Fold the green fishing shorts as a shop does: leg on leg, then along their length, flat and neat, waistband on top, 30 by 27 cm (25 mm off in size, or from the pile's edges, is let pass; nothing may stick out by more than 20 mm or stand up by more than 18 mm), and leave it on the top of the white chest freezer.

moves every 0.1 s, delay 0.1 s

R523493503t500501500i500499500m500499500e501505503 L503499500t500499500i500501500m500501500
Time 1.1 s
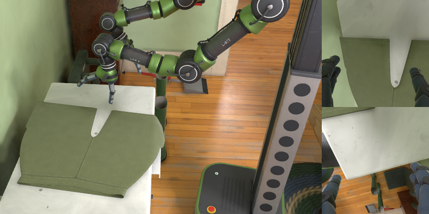C538 R469737625499600500402499521126t500425646i512574647m488574647e538650638 L443736576453588510586548481126t500575645i512426647m488426647e542687554

R519493501501500502500t500509500i500491500m500491500e507521502 L501500499501497501500t500491500i500509500m500509500
R512495499502500506500t500512500i500488500m500488500e507521500 L501500498502494501500t500488500i500512500m500512500
R500493495502500512500t500511500i500489500m500489500 L503501496503490502500t500489500i500511500m500511500
R487486493502500517500t500511499i500490499m500490499 L503500494503487502500t500489500i500511500m500511500
R485485492502499519500t500511500i500489500m500489500 L504501492504485502500t500489500i500511500m500511500
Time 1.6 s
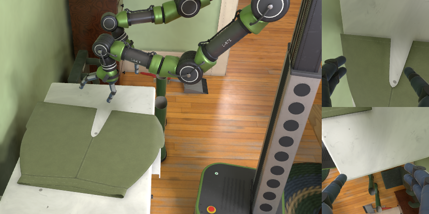C538 R467736624492600502403492521107t500437646i512561647m488561647e542659638 L443736575451587509586549489107t500563646i512438647m488438647e543688554

R488485491502499518500t500511500i500489500m500489500 L505501492504484501500t500489500i500511500m500511500
R488487490502499518500t500503500i500498500m500498500 L506501492505484501500t500489500i500511500m500511500
R488489490502499516500t500511500i500492500m500492500 L507500492505483501500t500494500i500503500m500503500
R490494491502499515500t500501500i500499500m500499500 L508500491506482501500t500494500i500505500m500505500
R495498491503499513500t500511500i500491500m500491500 L508501491506481500500t500498500
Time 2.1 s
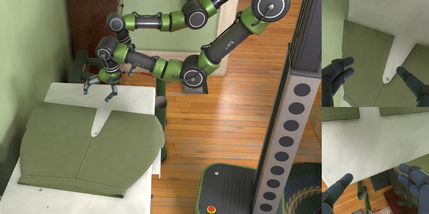C538 R463736620473596505406473519082t500451646i512550647m488550647e550671636 L445737571448586502585551513080t500549646i512452647m488452647e547691552

R501503491503500513500t500501500i500499500m500499500 L509501491506480500500t500496500i500504500m500504500
R504502491503500513500t500499500 L510501491506480499500t500498500i500502500m500502500
R507503491502500513500 L512500491507480499500t500488499i500509500m500509500
R510502491502500512500 L514501491507479498500t500499500i500502500m500502500
R513502493502500512500 L515501492507479498500t500492499i500507499m500507499
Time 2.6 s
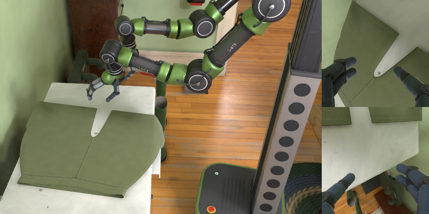C538 R462736616455589508413455517078t500452646i512547647m488547647e559681634 L448737567450586495577548542065t500541646i512458647m488458647e551694549

R516502494502500512500 L515501493508479498500t500504500i500498500m500498500
R520502495502500512500 L516501493508479497500
R524502496502500512500 L517500494508479496500t500505500
R528502497502501511500 L519500495508480495500
R532502499502501511500 L520500496508480495500
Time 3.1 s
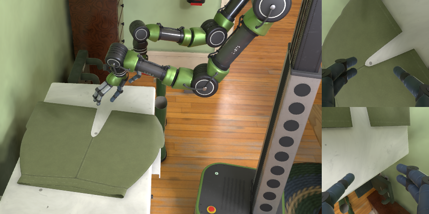C538 R469737613441580510422440516079t500451646i512547647m488547647e573692634 L455737564456589490561538570068t500543645i512458647m488458647e556697547

R535502501502501510500 L520500497509481495500
R538502503502500510500 L520499497509481494500
R541502504501500509500 L520499498509482494500
R544502506501501508500 L521499499508482493500
R546502508501501507500 L521499500508483493500
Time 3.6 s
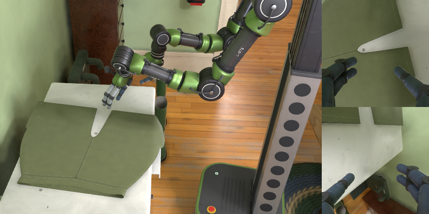C538 R484737615430570512432429516079t500451646i512547647m488547647e592702638 L463737562466594491541523588069t500544645i512457647m488457647e562700545

R547502509502501506500 L521498501508483493500
R548502512502501506500 L520497502508484493500
R549502512502500505500 L520498502508485493500
R549502514502500504500 L519498502508487493500
R549502515502500503500 L518497503508488493500
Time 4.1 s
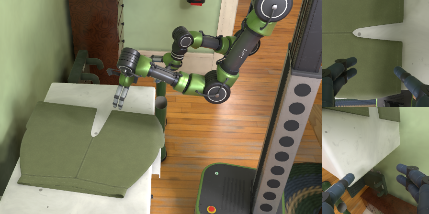C538 R503737620424563514438423515079t500451646i512547647m488547647e614708645 L471736563478597496520509598069t500544645i512457647m488457647e567702543

R548502515 L517497504507489494500
R546502515502501502500 L516497504506490494500
R536501512 L513497503505492495500
R522501507
hold
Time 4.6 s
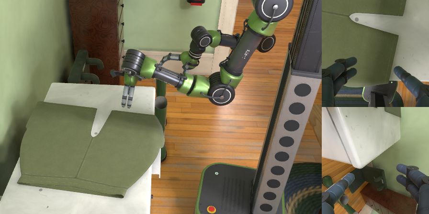C538 R521738626422561516441421513079t500451646i512547647m488547647e634708654 L478735565486599503505498600069t500544645i512457647m488457647e571704542

hold
hold
hold
hold
hold
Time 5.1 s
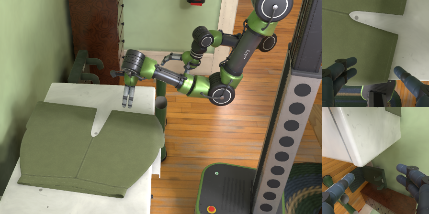C538 R522738627422561516441421513079t500451646i512547647m488547647e636708655 L478735565487599503504497600069t500544645i512457647m488457647e571704542

R503501500 L503500500
R504502500 L504500500
hold
hold
hold
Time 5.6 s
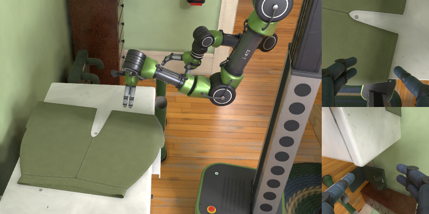C538 R523738627422561516441421513079t500451646i512547647m488547647e636708655 L479735565487599503505497600069t500544645i512457647m488457647e572704542

hold
B500503501
B498511506
B496523512
B494535518
B493545523
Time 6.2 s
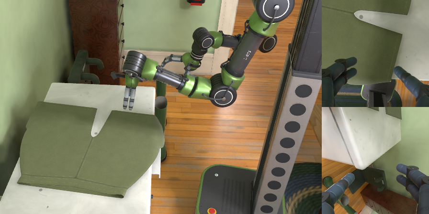C538 R522738622422561514441421513079t500451646i512547647m488547647e635708650 L479734559487599502503498600069t500544645i512457647m488457647e572704537

B492553527
B491558530
L501501500 B490561531
B490561531
B490558530
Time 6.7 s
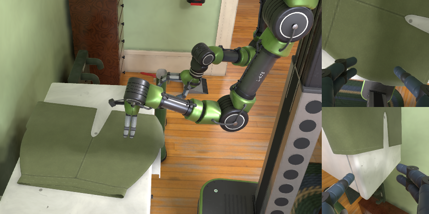C538 R518738581421561507440421506079t500451646i512547647m488547647e628708622 L482735514487599502493497600069t500544645i512457647m488457647e577704503

B491553528
B492545524
B494536519
R501501503 B496524513
B499512506
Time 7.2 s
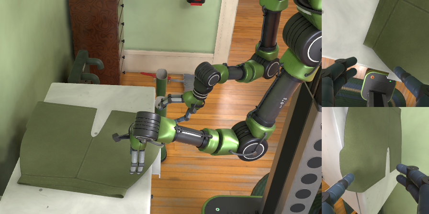C538 R520738543421561500439421500079t500451646i512547647m488547647e625708595 L489735473486599501483497599069t500544645i512457647m488457647e585704471

hold
hold
hold
hold
hold
